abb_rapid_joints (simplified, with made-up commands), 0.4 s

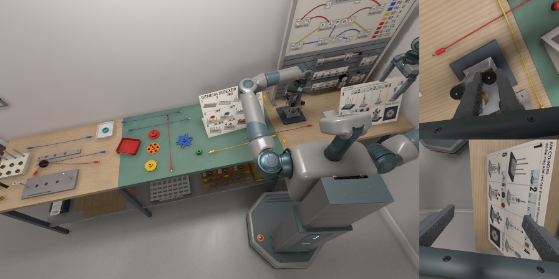R joints 152 63 -129 100 -62 105 -59, 484 -472 346, 0 0 -100, 100 0 0, 128. L joints 100 11 -90 89 -80 92 -112, 593 -36 157, 0 0 -100, 18 98 0, 26. Torso joints 610. Base. Camera -378 445 1192, 58 6 -82, -2 -100 -8
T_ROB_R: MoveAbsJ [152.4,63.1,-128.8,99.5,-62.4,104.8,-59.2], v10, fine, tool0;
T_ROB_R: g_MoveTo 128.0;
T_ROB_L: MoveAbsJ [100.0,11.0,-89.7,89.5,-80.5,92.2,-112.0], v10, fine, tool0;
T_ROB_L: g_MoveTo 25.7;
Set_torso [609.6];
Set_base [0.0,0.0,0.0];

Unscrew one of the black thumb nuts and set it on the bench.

T_ROB_R: MoveAbsJ [152.4,63.1,-128.9,99.6,-62.4,104.8,-59.2], v10, fine, tool0;
T_ROB_L: MoveAbsJ [102.4,10.8,-93.2,89.2,-77.9,89.4,-53.4], v40, fine, tool0;
T_ROB_L: g_MoveTo 0.0;
